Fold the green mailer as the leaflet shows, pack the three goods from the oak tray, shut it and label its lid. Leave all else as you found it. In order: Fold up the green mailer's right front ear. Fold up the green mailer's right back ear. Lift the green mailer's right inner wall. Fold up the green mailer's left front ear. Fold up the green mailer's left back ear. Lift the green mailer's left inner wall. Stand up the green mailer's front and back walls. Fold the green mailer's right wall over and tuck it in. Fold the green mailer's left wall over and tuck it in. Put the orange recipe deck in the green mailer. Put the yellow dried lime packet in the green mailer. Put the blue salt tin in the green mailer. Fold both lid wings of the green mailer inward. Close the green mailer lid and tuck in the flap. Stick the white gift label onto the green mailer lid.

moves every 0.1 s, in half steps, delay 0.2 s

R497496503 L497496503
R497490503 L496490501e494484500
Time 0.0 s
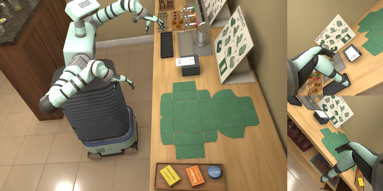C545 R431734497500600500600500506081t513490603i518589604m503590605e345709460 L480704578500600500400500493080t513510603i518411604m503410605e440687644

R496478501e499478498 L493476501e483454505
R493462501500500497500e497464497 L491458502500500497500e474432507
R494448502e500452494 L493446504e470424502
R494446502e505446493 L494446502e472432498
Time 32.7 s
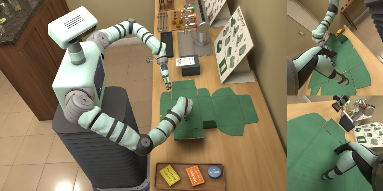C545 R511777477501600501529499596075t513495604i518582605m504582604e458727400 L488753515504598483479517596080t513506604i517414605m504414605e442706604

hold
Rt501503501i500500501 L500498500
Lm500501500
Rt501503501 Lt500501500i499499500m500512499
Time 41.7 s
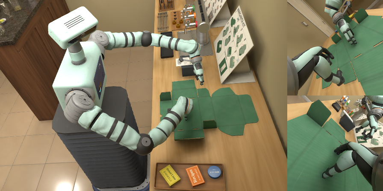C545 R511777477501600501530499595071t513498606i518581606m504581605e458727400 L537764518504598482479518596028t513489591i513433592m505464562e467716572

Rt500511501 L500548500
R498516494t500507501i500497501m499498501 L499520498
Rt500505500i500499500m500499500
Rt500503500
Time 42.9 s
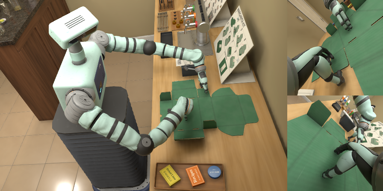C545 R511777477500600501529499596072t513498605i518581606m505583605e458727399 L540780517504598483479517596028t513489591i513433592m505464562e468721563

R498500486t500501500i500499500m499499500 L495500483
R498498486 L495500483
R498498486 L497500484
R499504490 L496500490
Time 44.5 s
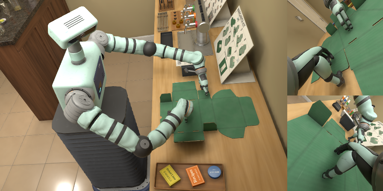C545 R511777474501600500530499596072t512497605i518582606m503582604e457727397 L540780513504599484479517596030t513491591i513433592m505464562e468721560

L499466487
L498464483t501497499
L497462479
L498462473t501496498
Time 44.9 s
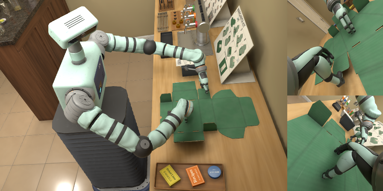C545 R511777474501600501530499595073t513496605i518582606m503582604e457727397 L540773511504599483479517596030t513491591i513433592m505464562e468719563

L498466467
L498472462e510484494
L497480460
L497486457
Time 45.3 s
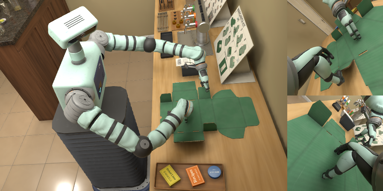C545 R511777474501600501530499595073t512497605i518582606m503582604e457727397 L539765505504599484479517596027t513487590i513433592m505464562e470716564

L497494457
L498506464t500501500
L498516470
L499512469t500502501
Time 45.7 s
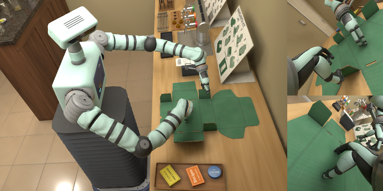C545 R511777473501600501530499595072t512497605i518582606m503582604e457727397 L539764498504599484479517596025t514486590i513433592m505464562e471715561

L499504472t500502500
L497508466t500502500
L497518460
L498530459t499501500
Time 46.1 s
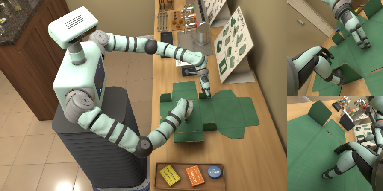C545 R511777473501600501530499596072t513497605i518582606m503582604e457727397 L539767490504598483479517596028t514489590i513433592m505464562e472716556

L497538460t499501500
L496540469
L497538479
L499524487500500500500
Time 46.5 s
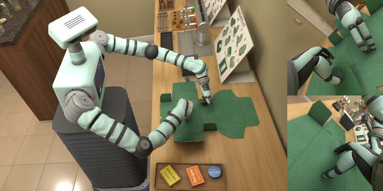C545 R511777473501600501530499596072t513497605i518582606m503582604e457727397 L538776483504598483479517596029t513490591i513433592m505464562e472719546

L500508494
hold
hold
L501484507
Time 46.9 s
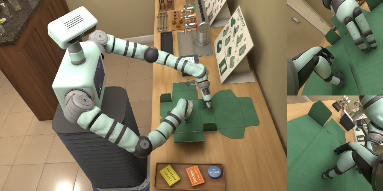C545 R511777473501600500530499595072t512497605i518582606m503582604e457727397 L538778482504599483479517596029t513490591i513433592m505464562e472720542

L500464518t500499500
L499452533
L500452543
L500460548e501482547
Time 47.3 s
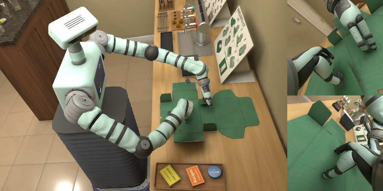C545 R511777473501600501530499596072t513497605i518582606m503582604e457727397 L539770487504599483479517596028t513489591i513433592m505464562e472718550

L500466548e500482545
L496460541
L488454537
L482466556
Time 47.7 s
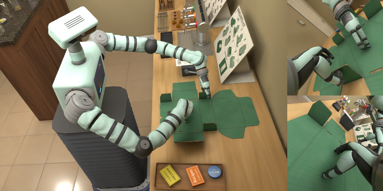C545 R511777473501600501530499596072t513497605i518582606m503582604e457727397 L538761497504598483479517596028t513489591i513433592m505464562e471715561

L478486581
L473496590
L467502590501502502500
L456508584505502503500
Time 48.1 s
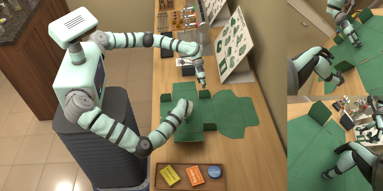C545 R511777473501600501530499596073t513497605i518582606m503582604e457727397 L532759514505598483479517596028t513489591i513433592m505464562e466714576

L445514577508500503500
L440518568511500504500e452488563
L438526560511500504500e455484555
L455542542508500503500e464504532
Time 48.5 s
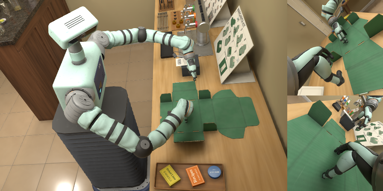C545 R511777473501600501530499596073t513497605i518582606m503582604e457727397 L520762531503599490478511597028t513489591i513433592m505464562e455712592

L473556524
L487558509
L496552501503500500500
L500530497503500500500
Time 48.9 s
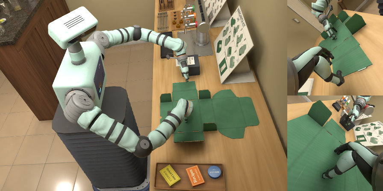C545 R511777474501600501530499595073t512497605i518582606m503582604e457727397 L515773536502600492479508597028t513489591i513433592m505464562e449716595

L500508497
hold
hold
L502510496
L503520495500502500500
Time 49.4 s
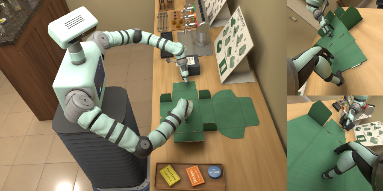C545 R511777474501600501530499596073t513497605i518582606m503582604e457727397 L515777537502600493478507597028t513489591i513433592m505464562e449718594

L500518494
L499512496
L499506496496500498500
L500500494490500498500
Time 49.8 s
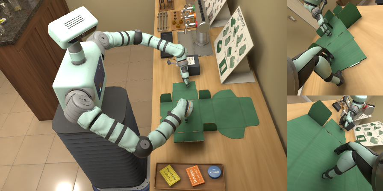C545 R511777474501600501530499596073t513497605i518582606m503582604e457727397 L515781536502600493479507598028t513489591i513433592m505464562e449720592

L499498490487500498500
L499496490487500498500
L499492490490500498500
L499484490
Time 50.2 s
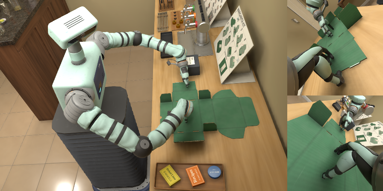C545 R511777474501600501530499595073t512496605i518582606m503582604e457727397 L515780535504599485480515597029t512490591i513433592m505464562e448722592

L499472490t501498499
L499464487t502497499
L498462480
L497462476t502496498
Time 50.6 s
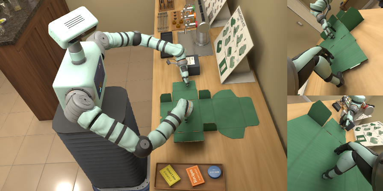C545 R511777474501600501530499595073t513496604i518581606m503581604e457727397 L515776534504599484480517596031t512491591i513433592m505464562e447720594

L498462470t502495498
L498466464
L497472460t501495498
L497478457
